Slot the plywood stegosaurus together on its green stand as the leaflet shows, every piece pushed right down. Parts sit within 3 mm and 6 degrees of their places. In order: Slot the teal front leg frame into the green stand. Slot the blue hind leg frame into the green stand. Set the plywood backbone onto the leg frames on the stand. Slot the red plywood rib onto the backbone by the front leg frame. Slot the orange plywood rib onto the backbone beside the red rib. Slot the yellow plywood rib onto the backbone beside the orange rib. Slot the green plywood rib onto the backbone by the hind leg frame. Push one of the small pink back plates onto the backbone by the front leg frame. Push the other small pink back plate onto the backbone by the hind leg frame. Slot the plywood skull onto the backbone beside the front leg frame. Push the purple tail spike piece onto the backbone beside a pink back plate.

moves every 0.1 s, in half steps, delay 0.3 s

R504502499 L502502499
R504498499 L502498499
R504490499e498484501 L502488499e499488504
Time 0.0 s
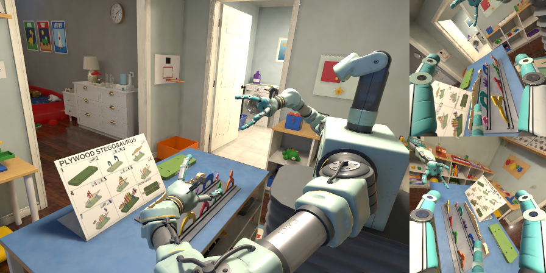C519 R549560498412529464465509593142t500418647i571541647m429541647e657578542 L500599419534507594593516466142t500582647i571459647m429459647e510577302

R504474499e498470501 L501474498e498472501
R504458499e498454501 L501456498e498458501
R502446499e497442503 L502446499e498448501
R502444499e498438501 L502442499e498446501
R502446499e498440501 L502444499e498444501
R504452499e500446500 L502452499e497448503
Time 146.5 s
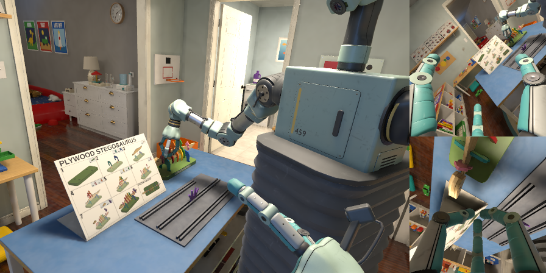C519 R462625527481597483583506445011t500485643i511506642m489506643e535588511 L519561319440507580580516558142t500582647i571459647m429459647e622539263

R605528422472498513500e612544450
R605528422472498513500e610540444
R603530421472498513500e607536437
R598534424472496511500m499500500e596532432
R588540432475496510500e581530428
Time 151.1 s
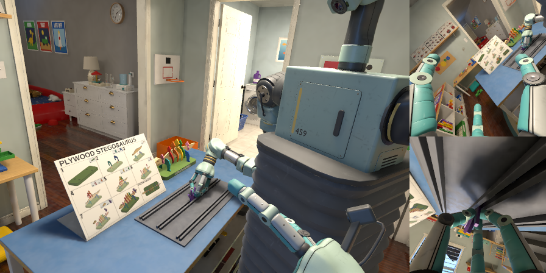C519 R501654490466577445585500447004t500487647i506506647m493505647e572613474 L519561319440507580580516558142t500582647i571459647m429459647e622539263

R503448513500506500500i486490490
R510428534500514500500
R517422562500524500500e540472554
R525426589499534502500e538470553
R527434610498542501500e533470550
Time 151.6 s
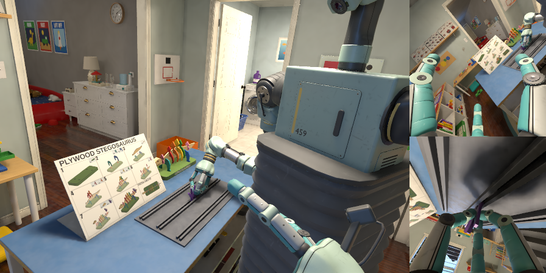C519 R501652490466577446585500447002t500488647i505505646m494505646e574612476 L519561319440507580580516558142t500582647i571459647m429459647e622539263

R529440619498546501500e533470550
R528442623500548500500e529468549
R528442623500548500500m514489489e525468548
R526444622500548500500e520468544
R522448621500548500500e509472544
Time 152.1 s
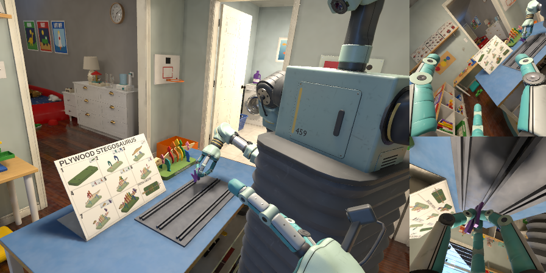C519 R505635507454577455570500429002t500488647i505505646m494505646e582606487 L520561319440507580580516558142t500582647i571459647m429459647e622539263

R515456619500550500500e500476541
R508462620500550500500e488478538
R502468620500550500500e478480538
R496474621500548500500e466482537
R488482619500548500500
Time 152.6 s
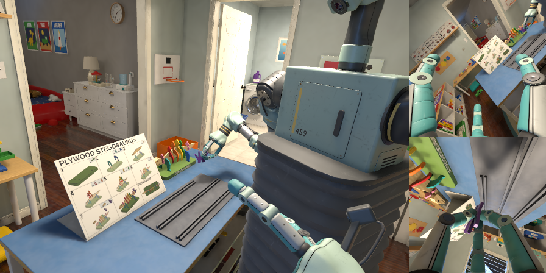C519 R509625530443577471545500411002t500488647i505505646m494505646e585600496 L519561319440507580580516558142t500582647i571459647m429459647e622539263

R480488617502548501500
R474494617502550501500m514488490
R468502616502550501500e430488530
R462506616500550500500e422486529
R458512615501550498500e416482530
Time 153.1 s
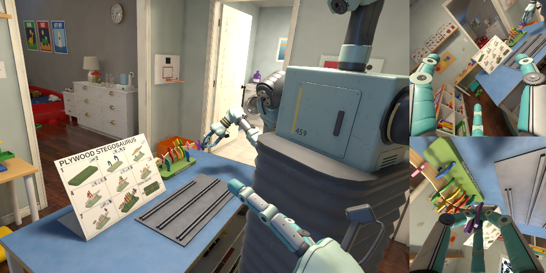C519 R508618557436576493509499400002t500488647i505505646m494505646e578597503 L519561319440507580580516558142t500582647i571459647m429459647e622539263

R453514616501550498500
R453516616502550499500
R455518610502548499500
R459524603502544499500
R467534580502536499500
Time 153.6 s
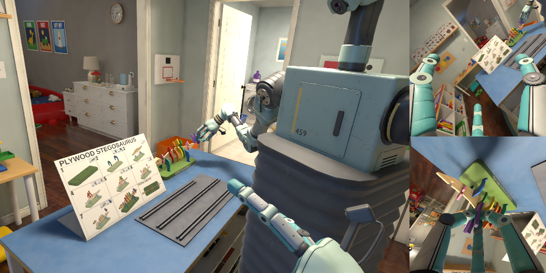C519 R501619582438577515475499403002t500488647i505505646m494505646e563593510 L519561319440507580580516558142t500582647i571459647m429459647e622539263

R478542552
R492540525502512501500
R497528510
hold
R502506501m513487490
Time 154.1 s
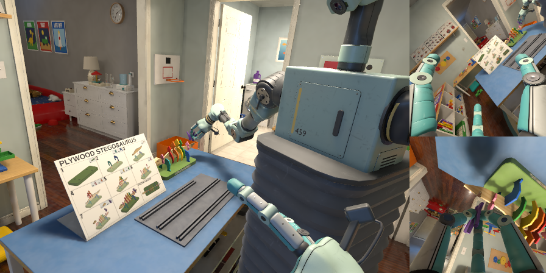C519 R493624602445577532449499414002t500488647i505505646m494505646e551585517 L519561319440507580580516558142t500582647i571459647m429459647e622539263

hold
hold
hold
R502502499
hold
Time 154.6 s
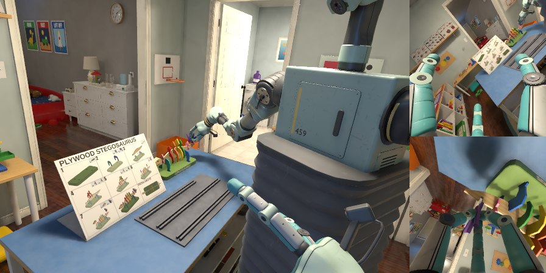C519 R492627603445576534447500415002t500488647i505505646m494504646e550584518 L519561319440507580580516558142t500582647i571459647m429459647e622539263

hold
R504500499
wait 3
R502504499504500499500
R501504498507500496500e495512488
R501506498510502494500
R499506498512502495500
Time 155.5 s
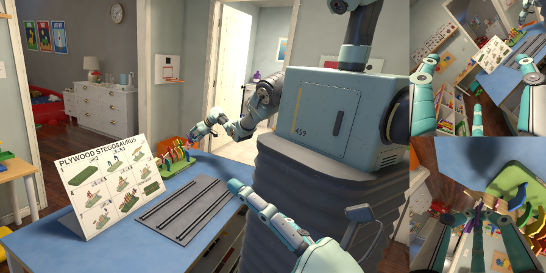C519 R492627603445577534447500415002t500488647i505505646m494504646e550585517 L519561319440507580580516558142t500582647i571459647m429459647e622539263

R501510498512502495500t501516492m512487491
R501516498509500496500
R502524499507500498500
R502532499
R502536499
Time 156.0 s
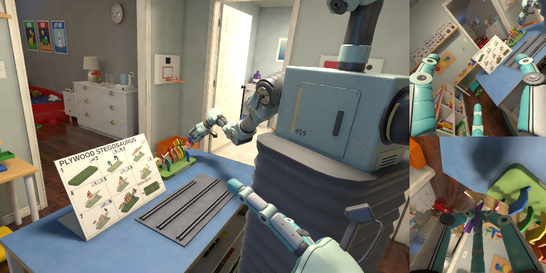C519 R492629602448576540447508416002t500488647i505505646m493504646e550588515 L519561319440507580580516558142t500582647i571459647m429459647e622539263

R502536501
R502526501
R502516501
hold
hold
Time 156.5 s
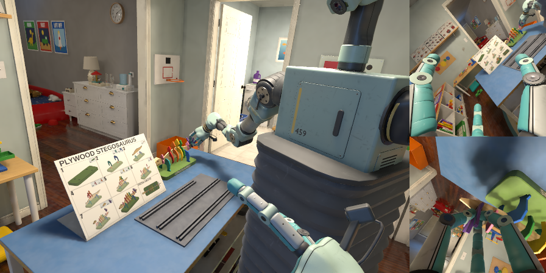C519 R492635602449575541447510416002t500488647i504505646m493504647e550589513 L519561319440507580580516558142t500582647i571459647m429459647e622539263

hold
R502500501t500509496i493495496m507494496
R502498501t500501500i499500500m501500500
Rt500499500i501501500m499501500
Rt500497499i502501499m497501499
Rt500497499i503501499m497501499
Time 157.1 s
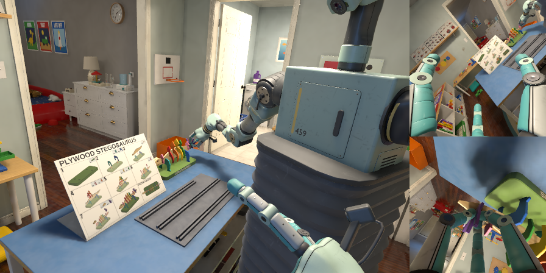C519 R492636602449575541447510416002t500488647i504505646m493504647e549589513 L519561319440507580580516558142t500582647i571459647m429459647e622539263

R502498501t500493499i508503500m492504500
R507482496i509504501m492504501
R513462491t500497500i508503501m494503500
R520436480e518516486
R524418471t500501500m499501500e522518485
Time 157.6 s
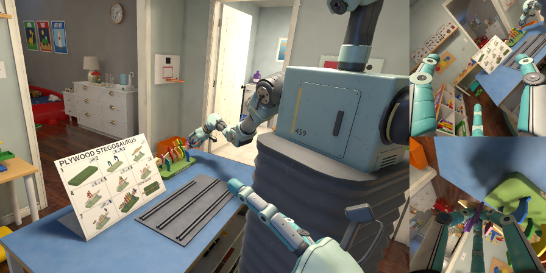C519 R492635602449575541447510416012t500483647i509508646m489507646e550589513 L519561319440507580580516558142t500582647i571459647m429459647e622539263

R528402458i501500500e523520481
R530396448e527518484
R529398445e524514488
R526408447e520508493
R522426456e515502500
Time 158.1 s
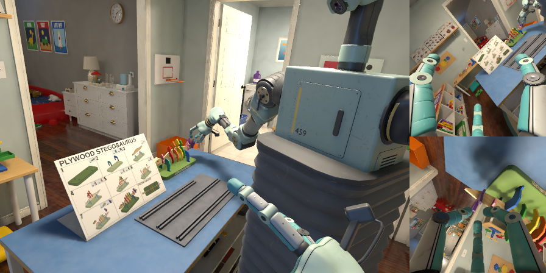C519 R495623598449575542447510416024t500480647i517510647m483510647e553592511 L519561319440507580580516558142t500582647i571459647m429459647e622539263

R517446467
R509470480
hold
hold
hold
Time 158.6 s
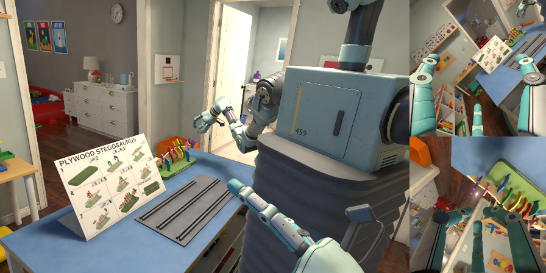C519 R500605588449575542446510416024t500480647i517510646m483510647e558595508 L519561319440507580580516558142t500582647i571459647m429459647e622539263

hold
hold
hold
hold
hold
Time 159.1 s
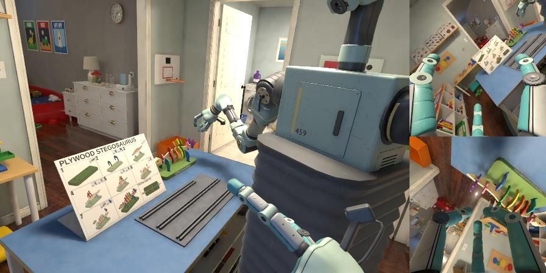C519 R500603587449575541447510416024t500480647i517510646m483510647e558595509 L519561319440507580580516558142t500582647i571459647m429459647e622539263

hold
hold
hold
hold
hold
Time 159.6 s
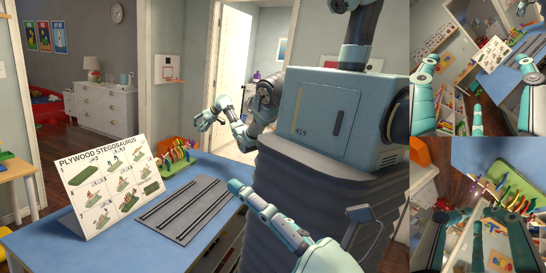C519 R500603587449575541447510416024t500480647i517510646m483510647e558595509 L519561319440507580580516558142t500582647i571459647m429459647e622539263

done
